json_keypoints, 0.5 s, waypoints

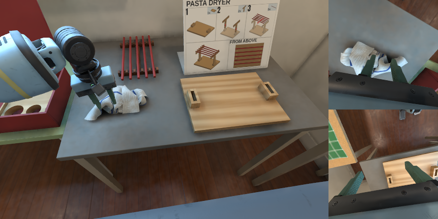R 372 -491 261, 0 0 -100, 0 100 0, 110. L 560 138 90, 0 -6 -100, -20 98 -6, 40. Base. Head -8 53. Camera 195 -10 502, 60 -8 -80, -14 -99 0
{"right": {"points": [371.7, -490.5, 381.0, 371.7, -555.6, 261.0, 371.5, -425.6, 261.0]}, "left": {"points": [560.1, 145.1, 209.8, 554.2, 167.8, 88.4, 566.3, 109.0, 91.7]}, "base": [0.0, 0.0, 0.000], "head": [-0.138, 0.924]}

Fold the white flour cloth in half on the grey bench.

{"right": {"points": [371.6, -490.7, 381.5, 371.7, -555.7, 261.5, 371.5, -425.7, 261.5]}, "left": {"points": [561.2, 140.1, 200.8, 556.0, 161.5, 79.0, 568.6, 102.8, 83.0]}, "head": [-0.139, 0.923]}
